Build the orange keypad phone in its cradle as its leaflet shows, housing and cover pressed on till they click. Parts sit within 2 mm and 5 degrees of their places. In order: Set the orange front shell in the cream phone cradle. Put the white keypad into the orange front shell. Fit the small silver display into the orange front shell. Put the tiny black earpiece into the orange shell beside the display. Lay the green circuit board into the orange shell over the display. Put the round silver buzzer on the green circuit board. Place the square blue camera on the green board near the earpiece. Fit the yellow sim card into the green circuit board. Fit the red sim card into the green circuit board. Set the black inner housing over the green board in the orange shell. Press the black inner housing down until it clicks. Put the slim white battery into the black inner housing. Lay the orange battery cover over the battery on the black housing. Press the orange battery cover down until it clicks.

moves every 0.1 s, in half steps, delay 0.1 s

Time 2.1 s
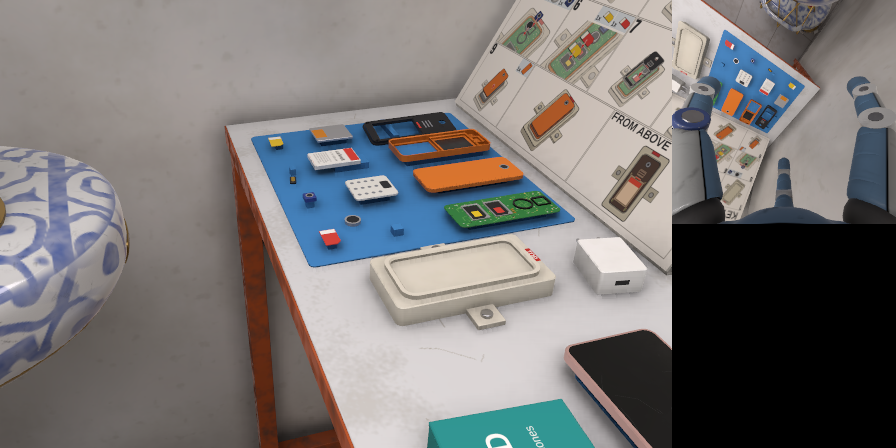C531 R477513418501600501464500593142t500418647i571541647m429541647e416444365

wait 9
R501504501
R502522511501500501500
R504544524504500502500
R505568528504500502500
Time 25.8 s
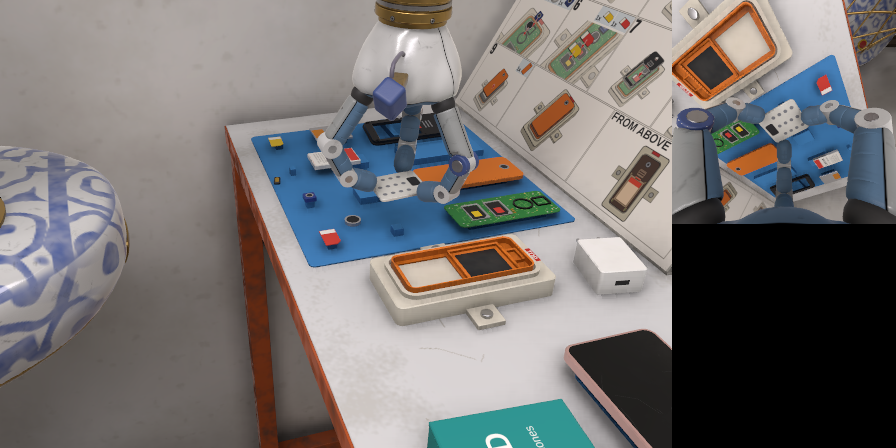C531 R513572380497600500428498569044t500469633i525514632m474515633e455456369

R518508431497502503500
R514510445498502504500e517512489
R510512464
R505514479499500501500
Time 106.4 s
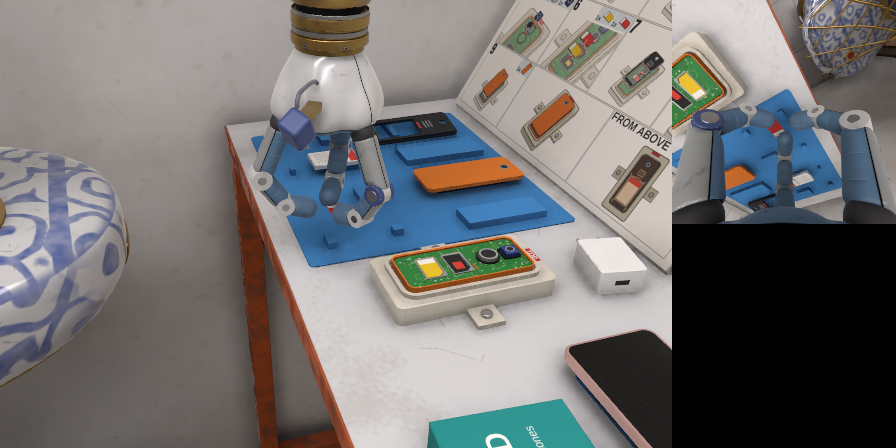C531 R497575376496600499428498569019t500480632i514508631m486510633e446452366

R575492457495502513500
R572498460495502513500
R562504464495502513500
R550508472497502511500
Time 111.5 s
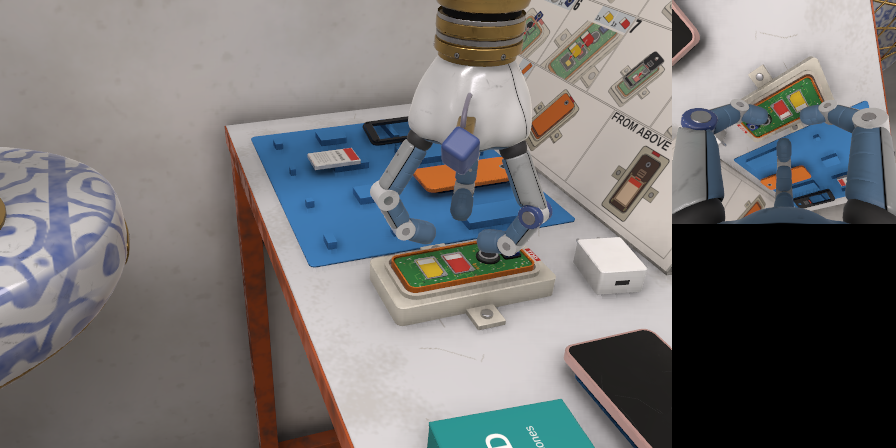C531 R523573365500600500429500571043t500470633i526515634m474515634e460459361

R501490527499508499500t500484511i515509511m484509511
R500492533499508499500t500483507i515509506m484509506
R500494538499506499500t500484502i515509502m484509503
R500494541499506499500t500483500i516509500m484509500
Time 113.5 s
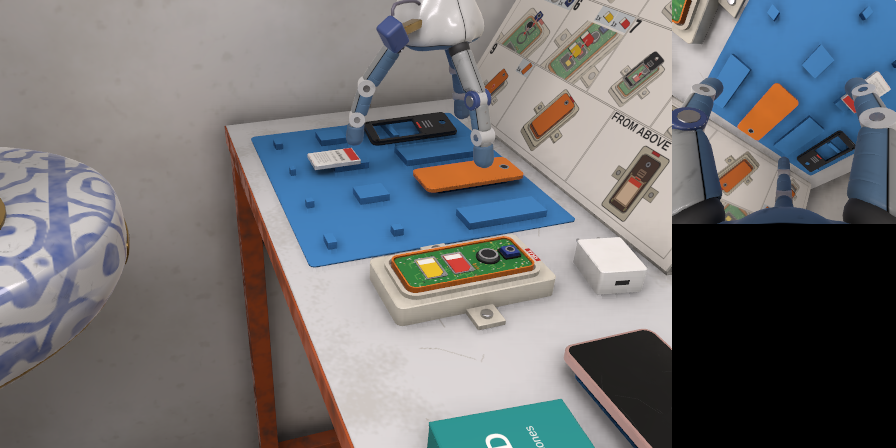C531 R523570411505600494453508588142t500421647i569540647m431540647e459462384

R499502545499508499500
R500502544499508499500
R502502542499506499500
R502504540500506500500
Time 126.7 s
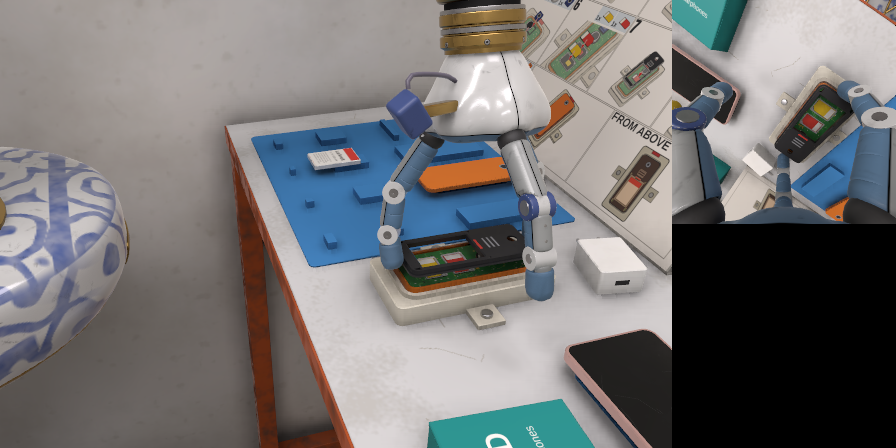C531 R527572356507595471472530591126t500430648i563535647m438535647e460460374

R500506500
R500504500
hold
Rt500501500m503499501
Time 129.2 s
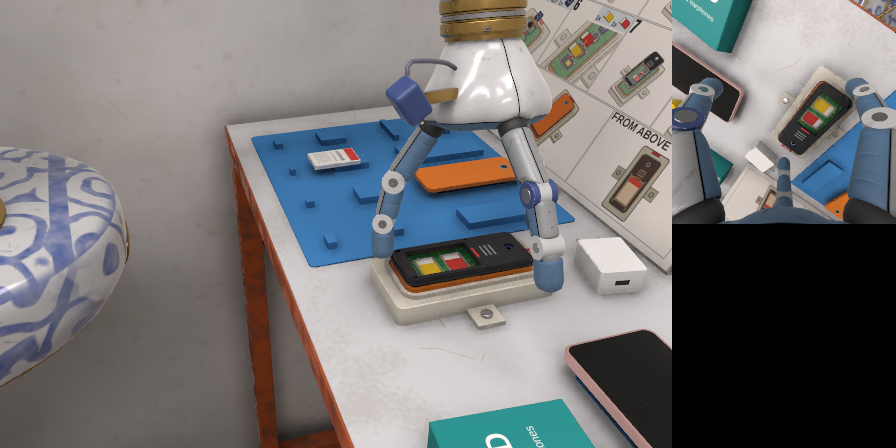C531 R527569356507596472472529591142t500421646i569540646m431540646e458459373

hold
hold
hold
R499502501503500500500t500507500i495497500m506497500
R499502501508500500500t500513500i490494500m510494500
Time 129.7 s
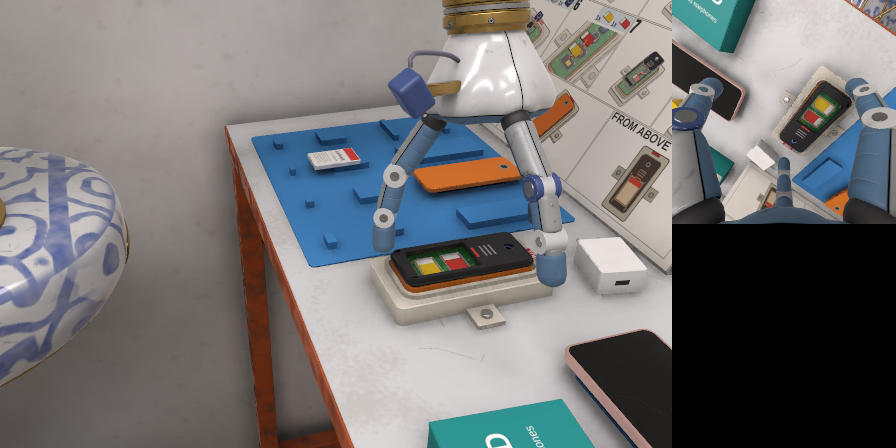C531 R527568356507596472471529591142t500421646i569540646m431540646e458459373

R499504499510500502500t500512500i490494500m511494500
R499504499510502502500t500508500i490494500m510494500
R500504500510500502500t500505500i490494500m511494500
R500504500510500502500t500504500i490494500m511494500
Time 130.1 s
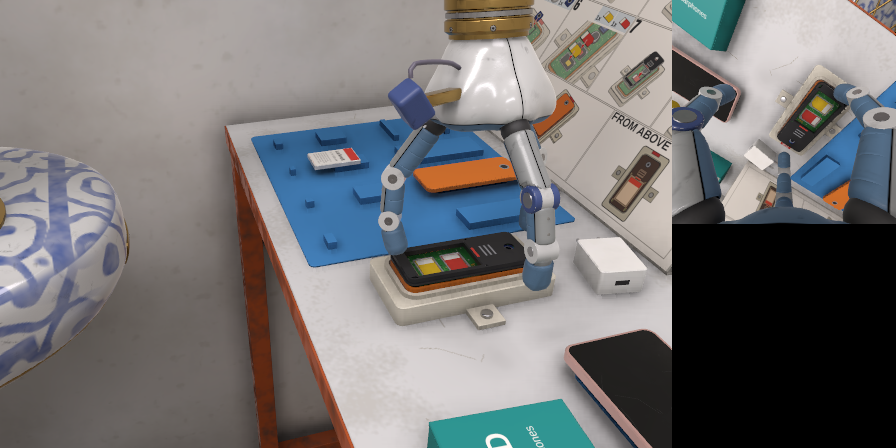C531 R527569356506597478472523593116t500434646i557533647m443533646e458459370

R500506500510500505500t500505500i496497500m504497500
R500504500510500505500t500507500i496497500m504497500
R500504500510502502500t500508500i497498500
R499504501510500502500t500499501i495497500m506497500
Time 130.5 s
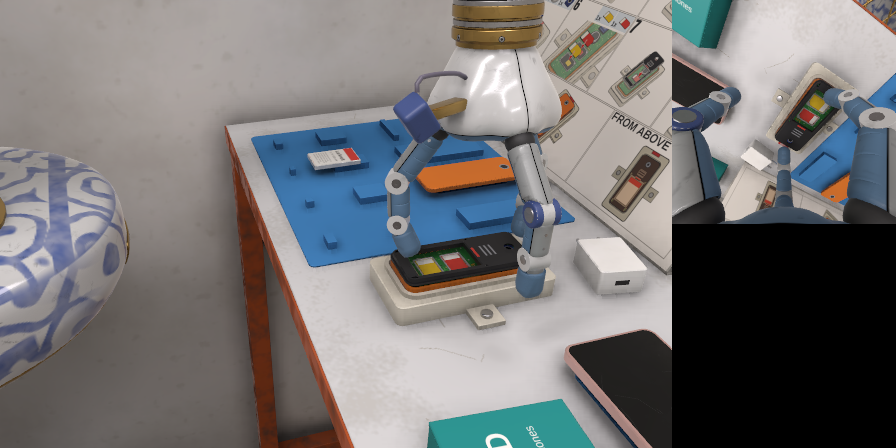C531 R527570357504599485471515595099t500441646i549528647m451528646e460459367

R499506499510500502500t500498500i498499500m501500500
R499506499510500502500t500503500e504504493
R500504500508500503500t500504500i496498500m503498500
R500504500508500503500i501501500m499500500
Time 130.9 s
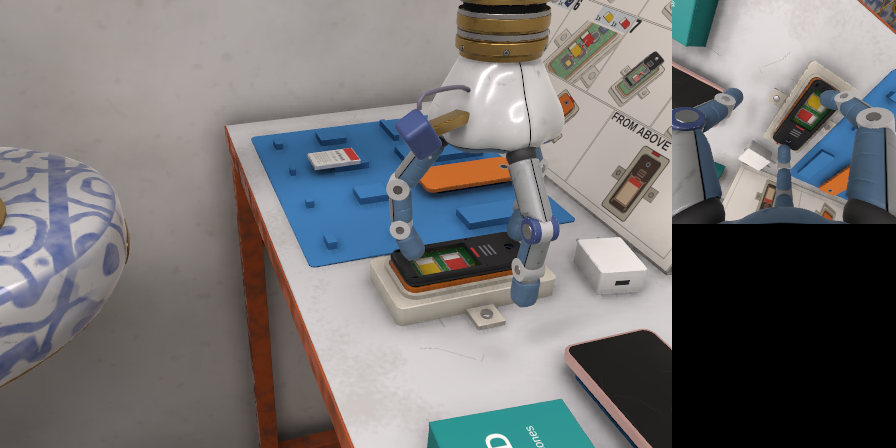C531 R527572357502600492471508595092t500443647i546526647m455526647e460460364

R499504499510502502500t500501500i501501500
R500504500510502502500
R500506500m499501500
R500508500
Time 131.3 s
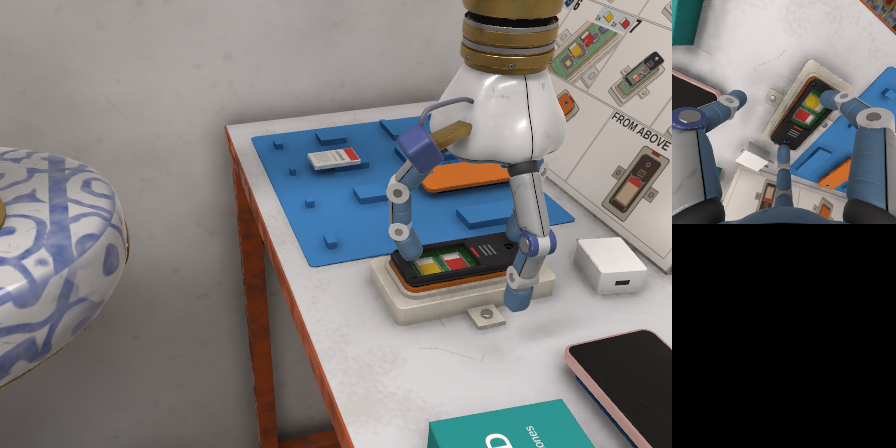C531 R526573357500600499472501596090t500446647i546527647m454526647e462461362

R499506501
R500506500
R500506500
R500508500
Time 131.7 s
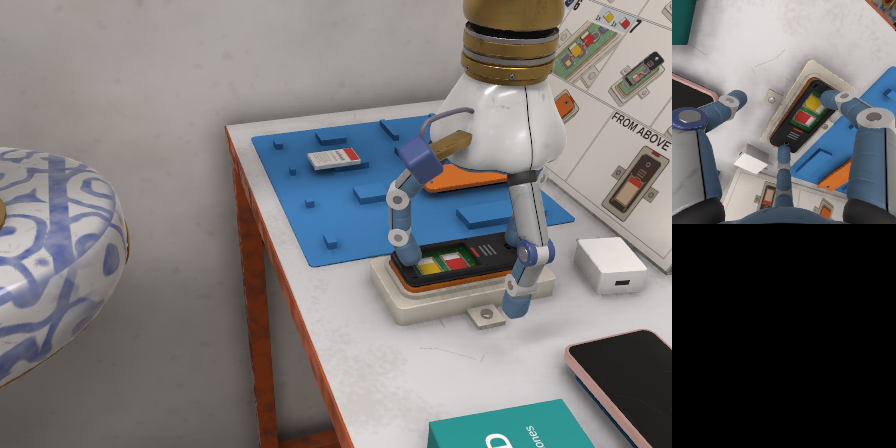C531 R526574357500600500472500596091t500446647i546527647m454527647e462461362

R500510500
R500512500
R500516500m499500501
R500518500
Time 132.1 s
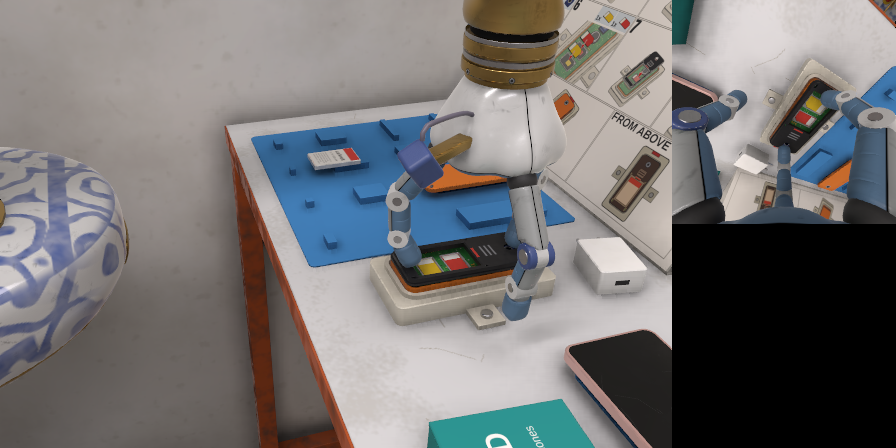C531 R527574357500600500472500596091t500446647i546527646m454527646e463461361

R499520499
R499522499
hold
Ri500500502
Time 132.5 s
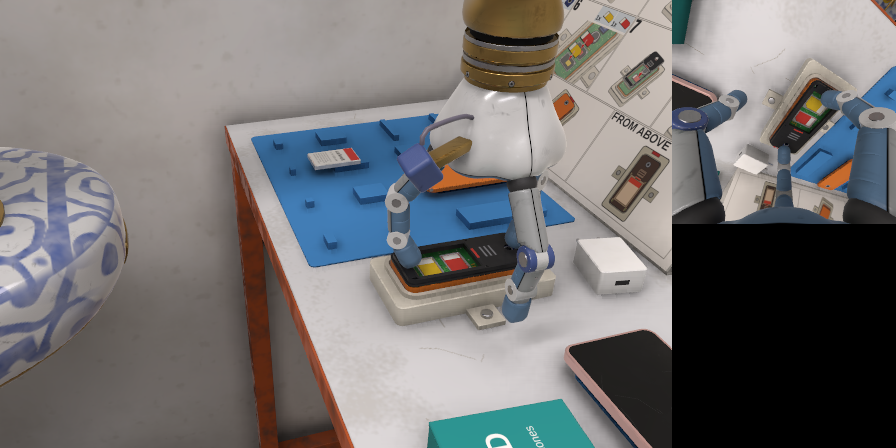C531 R527575357501600501472499596091t500446647i546527646m454527646e463462361

Rm499500502
hold
R500518500i500500502m498500502
R500508500
R500496500
R500482500
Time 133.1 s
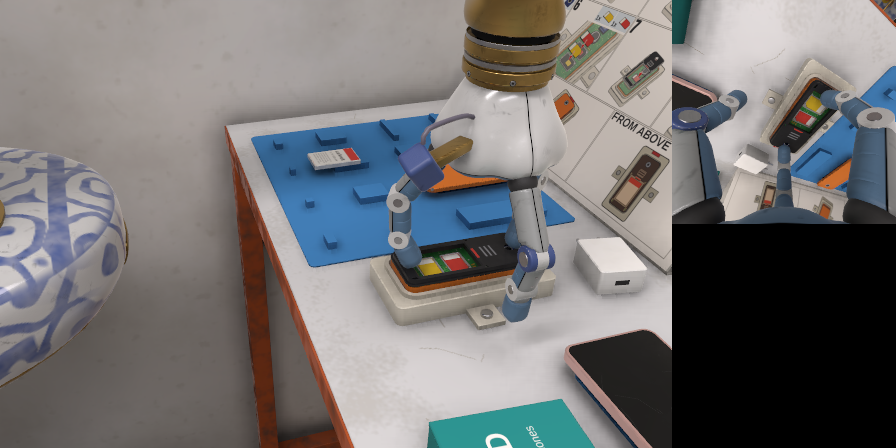C531 R527574357500600502472499596091t500446647i546527647m454527647e463462361

R500472500
R499470499i500500499m501500499
R500478500
R499488501
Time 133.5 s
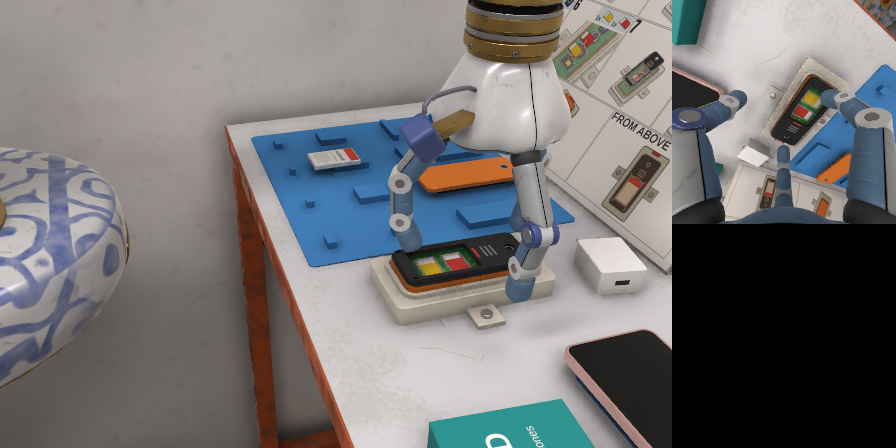C531 R527570357500600500472500596092t500446647i547527648m452527648e460460361

hold
hold
hold
R491490520500492500500t500505500i495497500m505498500
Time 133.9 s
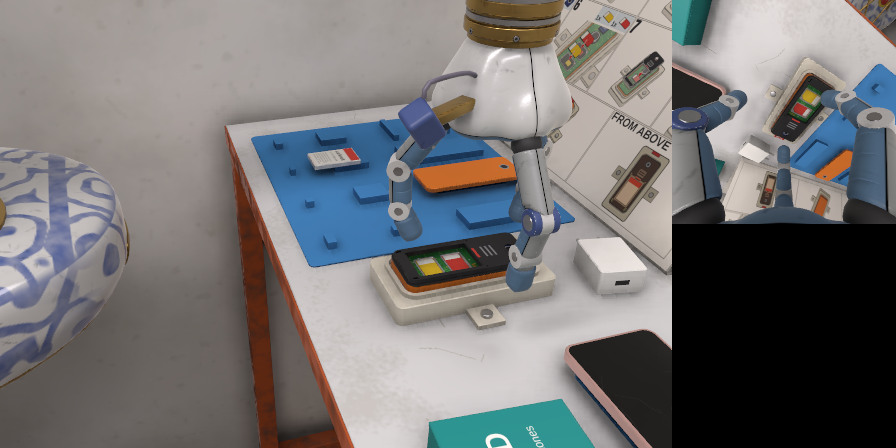C531 R526568357500600500472500596091t500446647i546527647m453527647e459459361

R477482543500484500500t500511499i490494498m509495499
R464484567500482500500t500512497i490494496m510494497
R458490581501484501500t500511493i489494492m510494493
R453494591501484501500t500511490i489494488m511494488
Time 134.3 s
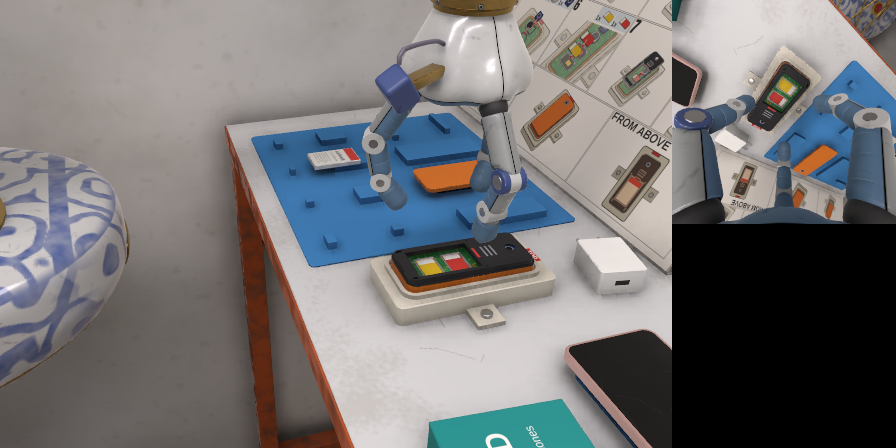C531 R522565366501600500463500593073t500456646i538522645m461523646e455456364

R452498592500482500500t500511490i492496492m509495491
R452502592500482500500t500506498i499499500m502499500
R452506589501484501500t500496503i500500498m500500498
R451512590501484501500t500497500i498499497m502499497
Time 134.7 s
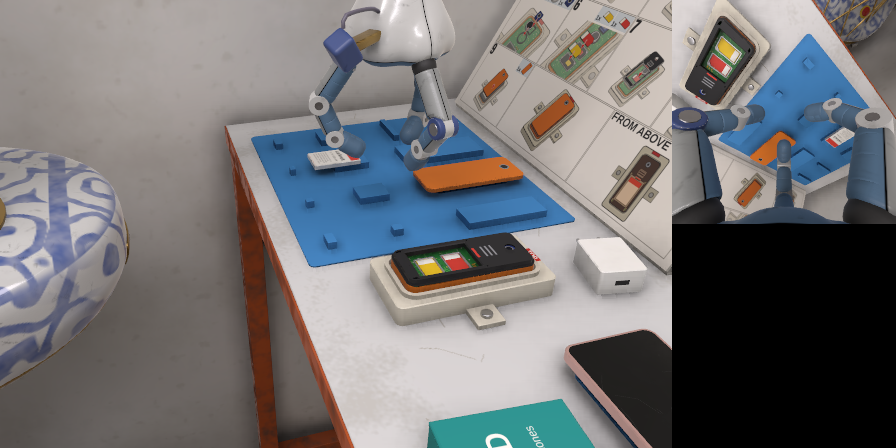C531 R510565388501600500450501587049t500469636i529517636m471517637e448453370

R452514592500482500500t500500495m502499495
R453520588500482500500t500505495m502499498
R456526582501484501500t500503498i498499499
R464532570501484501500t500500499i500499500
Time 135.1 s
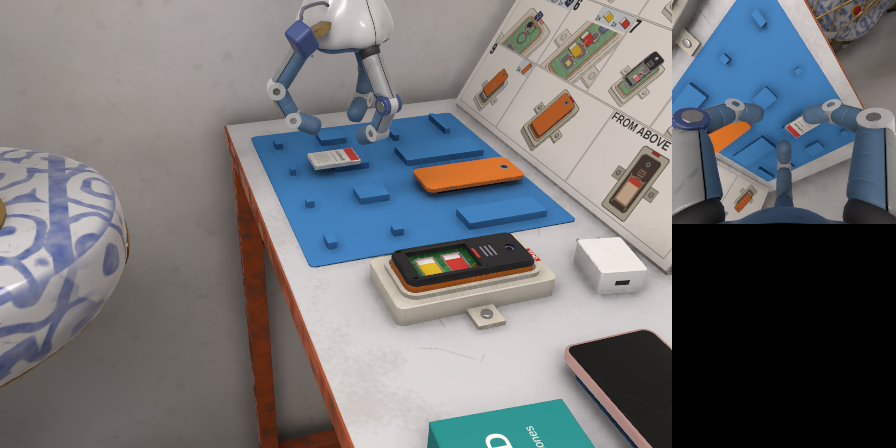C531 R499569408501600500439501579046t500468633i526515633m473515633e446453376

R474534552501482501500t500499501i498499499m502499499
R485532531501482501500t500501500i498499499m503498499
R492526515501484499500t500501500i499500500m501499500
R497516506501490499500t500501499i499499500m502499500
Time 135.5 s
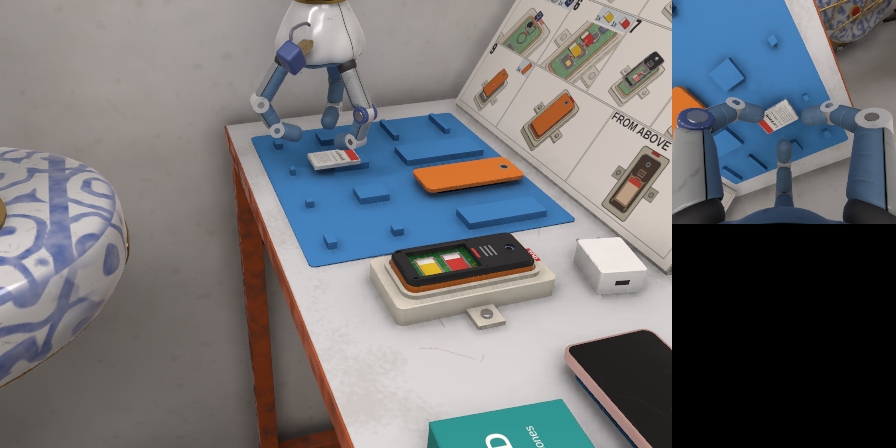C531 R495575418500600500430500572043t500468634i525514632m475515632e449456382

R499508501t500501499i502501501m498501501
hold
hold
hold
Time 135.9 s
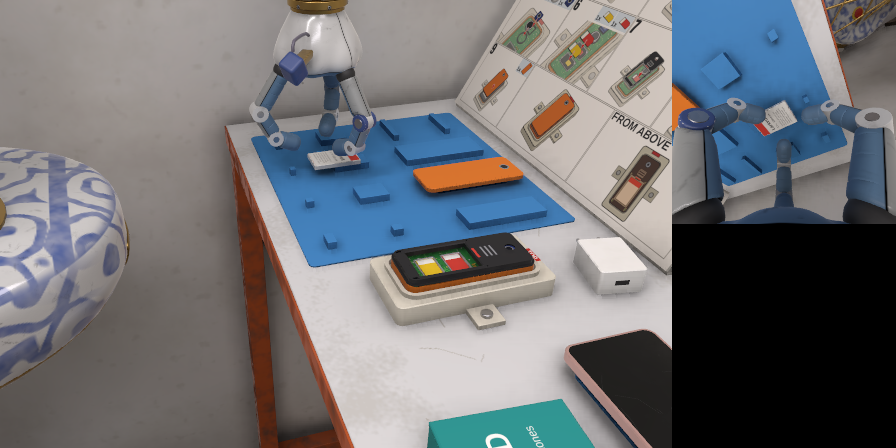C531 R494578419500600500427500569043t500470633i525515632m475515633e450457383

R500510497
R499520499
R500520500
R500516500
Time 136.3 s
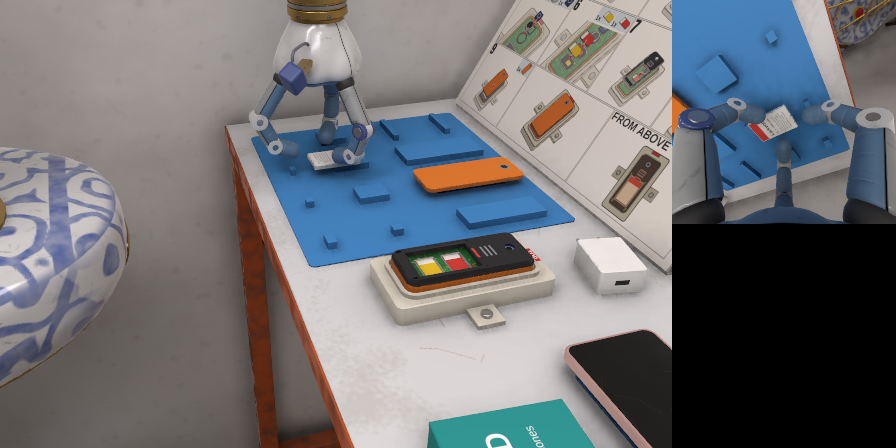C531 R494580418500600500427500569044t500470633i526515633m474515633e451457383

R500510500
R500506500
hold
hold
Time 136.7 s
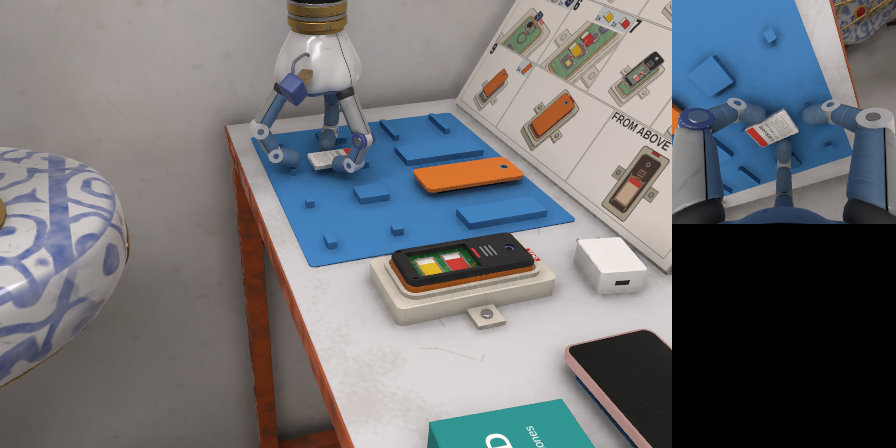C531 R494583418500600500427500569044t500470633i526515633m474515633e453459384

Rt500504500i498499500m503498500
Rt500506500i496498500m505497500
Rt500506500
Rt500501500i496497500m502499500
Ri499499499m502498498
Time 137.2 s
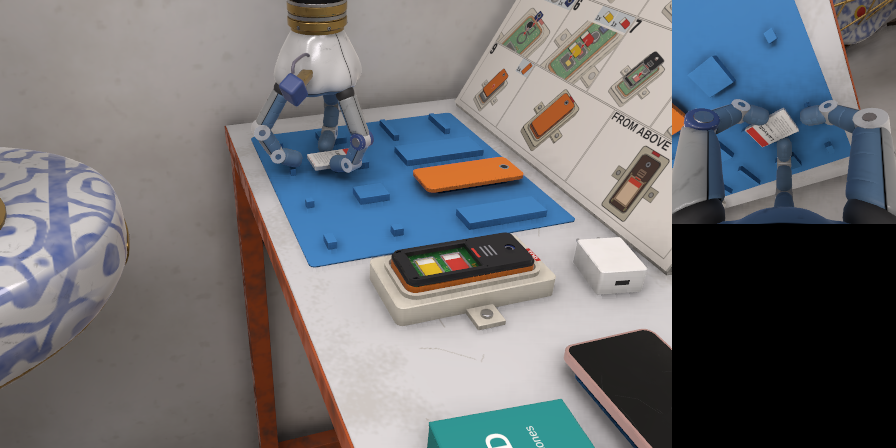C531 R494583418500600500427500569038t500474633i523514633m477514634e453459384

Rt500501499i499499499m503497498
Rt500502499i499500499m504497498
hold
hold
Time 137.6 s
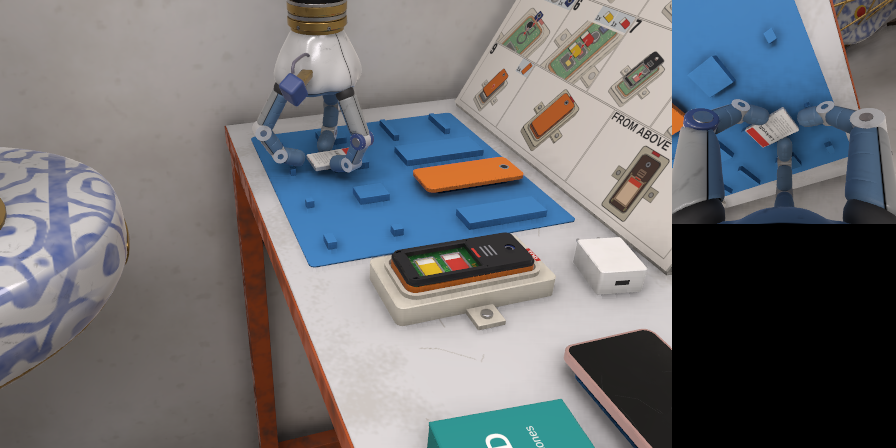C531 R494583418500600500427500569036t500473633i521512632m477514633e453459384

R500498500
R500494500
R500486500m502496499
R500480500
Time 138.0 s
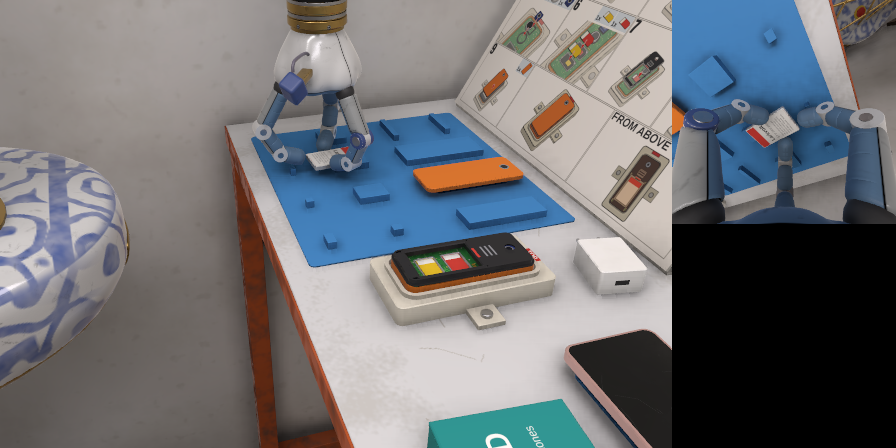C531 R494582418500600500427500569036t500473633i521512632m478515633e453458384

R500476500
R500478500
R500486500
R501492499
